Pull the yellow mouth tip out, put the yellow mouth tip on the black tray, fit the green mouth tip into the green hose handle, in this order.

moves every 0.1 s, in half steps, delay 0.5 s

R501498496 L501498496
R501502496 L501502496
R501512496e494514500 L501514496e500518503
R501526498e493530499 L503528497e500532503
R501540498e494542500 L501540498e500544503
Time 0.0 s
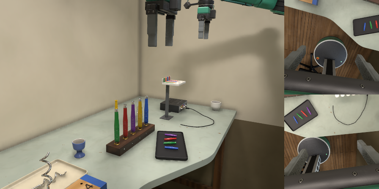C514 R570497510501600500544499590110e663456515 L512504398500600500545500589110e506462306

R500548497e494544500 L500548497e500548503
R501550496e494544500 L500552497e499550502
R501542496e494544500 L501544496e500546503
R501538496e494542500 L503538497e500544503
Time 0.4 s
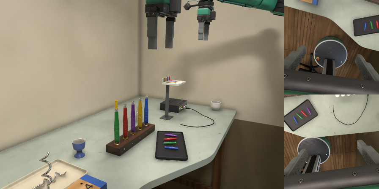C514 R571500510501600500544500590110e663457515 L512507398500600500545500589110e506463306

R503540497e494542500 L503540497e500544503
R503540497e494542500 L500542497e500544503
R500536497e493540499 L500538497e500542503
R500538497e493542499 L501538496e500544503
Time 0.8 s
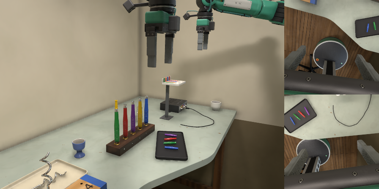C514 R570512510501600500544500590110e663469515 L512519398501600500545500589110e506476306

R501534496e494542500 L503536497e500544503
R503524497e493534499 L503526497e500536503
R503510497e493518499
L500500497
